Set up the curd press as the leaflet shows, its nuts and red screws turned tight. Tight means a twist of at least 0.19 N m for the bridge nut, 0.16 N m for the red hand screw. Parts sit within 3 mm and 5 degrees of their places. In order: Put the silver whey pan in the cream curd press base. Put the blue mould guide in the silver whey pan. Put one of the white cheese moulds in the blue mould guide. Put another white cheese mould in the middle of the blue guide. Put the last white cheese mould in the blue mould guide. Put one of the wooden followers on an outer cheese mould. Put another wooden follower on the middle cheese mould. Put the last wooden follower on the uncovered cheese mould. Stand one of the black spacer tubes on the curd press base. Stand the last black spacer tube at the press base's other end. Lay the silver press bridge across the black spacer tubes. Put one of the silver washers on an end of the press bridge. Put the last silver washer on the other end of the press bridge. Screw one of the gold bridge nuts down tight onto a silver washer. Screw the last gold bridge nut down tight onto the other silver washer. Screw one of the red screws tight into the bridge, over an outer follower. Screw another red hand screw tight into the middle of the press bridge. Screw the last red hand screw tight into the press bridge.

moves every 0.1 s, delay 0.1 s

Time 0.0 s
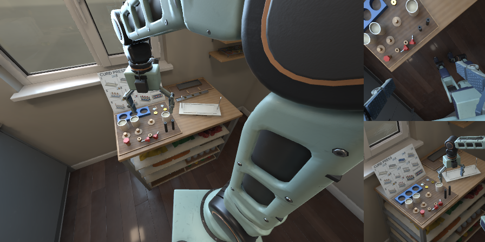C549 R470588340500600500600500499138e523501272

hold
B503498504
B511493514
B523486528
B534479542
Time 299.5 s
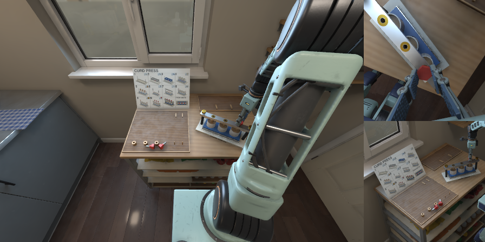C549 R583629363500600501583500555030e546510299

R500499498499551500500
R499499498499553501500
R499499498499553501500
R499499498499552500500
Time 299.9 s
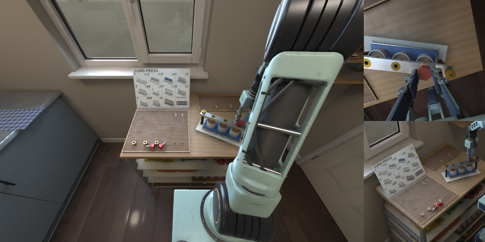C549 R583629363500600501598500481030e542511301

R499499498499552500500
R499499498499553501500
R498499498499553500500e486503507
R498499499499552500500
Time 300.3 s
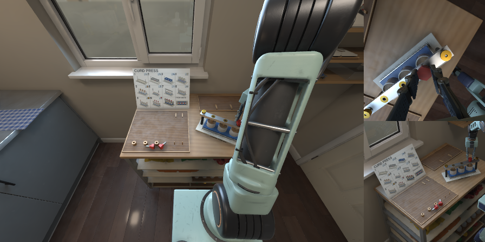C549 R583629363500600501556501417030e538512303

R498499499499550501500
R498499499500541501500
R498499499499531500500
R498499499499527500500
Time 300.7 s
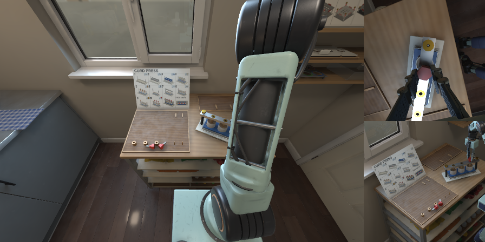C549 R583629363500600501488501401030e533513306

R498499499500527501500
R498499500500526501500
R498499500499526501500
R498499500500527501500
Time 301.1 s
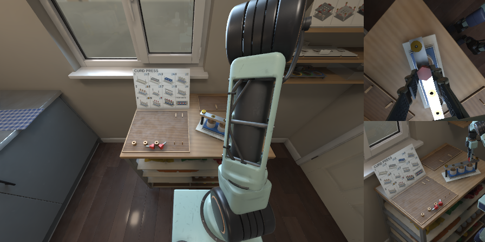C549 R583629363500600501450501414030e530514307

R500500500500500500500
hold
hold
hold
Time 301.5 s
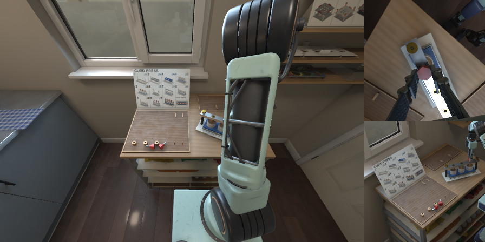C549 R583629363500600501441501420030e530515308

hold
R500500500500500500500
R500500500500503500500
R500500500500508500500
R500500500500511500500
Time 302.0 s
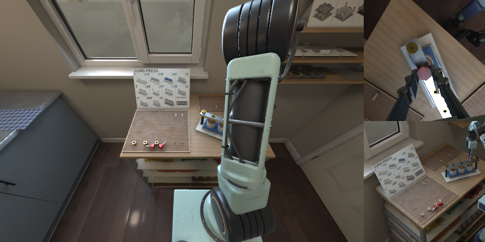C549 R583629363500600501440501420030e530515308

R500500500500511500500
R500500500500509500500
R500500500500506500500
R500500500500505500500
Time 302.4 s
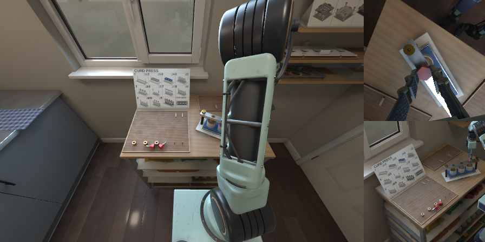C549 R583629363500600501429501429030e529515309

R500500500500504500500
R500500500500504500500
R500500500500505500500
R500500500500500500500
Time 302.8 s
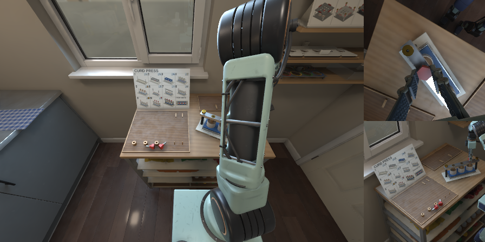C549 R583629363500600501427501432030e528515309

hold
hold
hold
hold
R500500500500500500516
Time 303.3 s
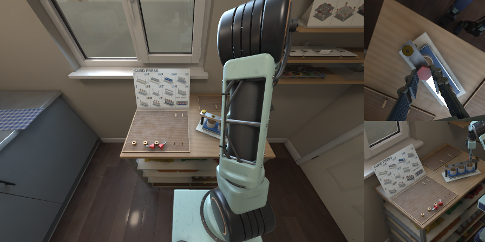C549 R583629363500600501426501432030e528515309

hold
hold
hold
hold
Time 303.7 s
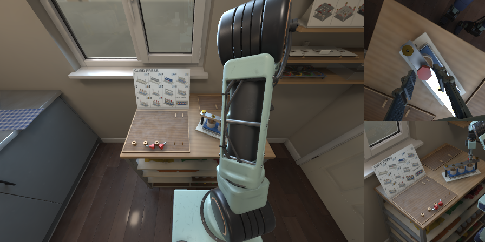C549 R583629363500600501426501432046e528515309

hold
R499487500500498500500
R495476499500495500490
R478479496500492500500
R459490494500487500500
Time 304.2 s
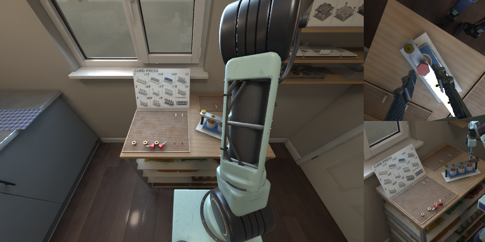C549 R581623362500600501430501429040e528513306

R449499493500478500500
R448505492499470500500
R450509492499472500500
R449510493500476500500
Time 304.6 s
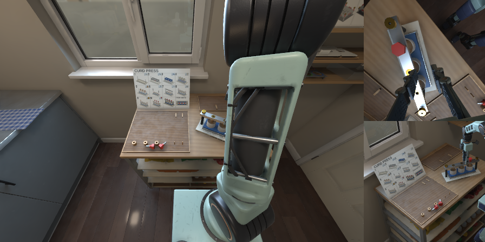C549 R560623359501600501459501409036e524508294

R448511492500478500500
R449511492499479500500
R448512492499479501500
R448511492500479501500
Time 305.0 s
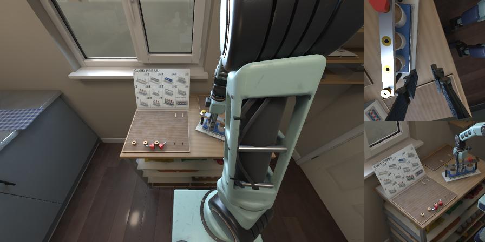C549 R537628356501600501491501400036e521506287

R449511492500478501500
R450512493500476501500
R449514493499475501500
R449515492500475500500
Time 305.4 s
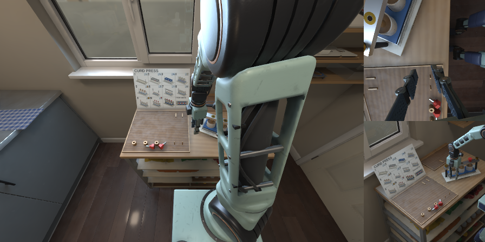C549 R515633353501600501525501403036e516506286

R449516492500479500500
R449517492500483501500
R450517493500484501500
R451518493500484501500e475511506
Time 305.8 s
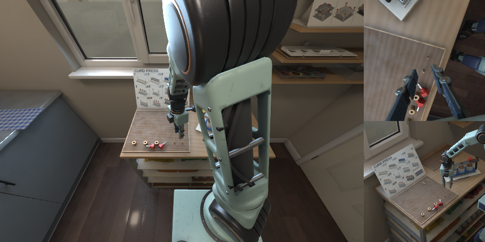C549 R492641349501600501553500415036e508508288

R454518493500484501500
R460518494500485501500
R473517497500489501500
R487515498500494501500
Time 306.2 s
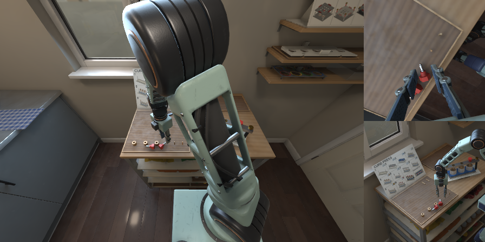C549 R474649346501600500571500430036e498514291

R497509499
R500503500
hold
hold
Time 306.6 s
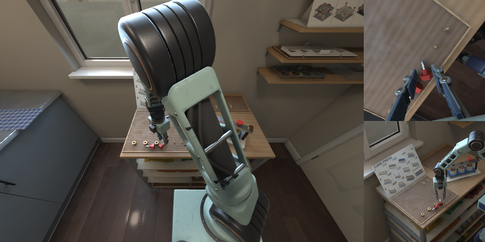C549 R472652346500600501574500432036e495516293

R501508501500501500500
R501516501
R501520501500501500500
R500519500
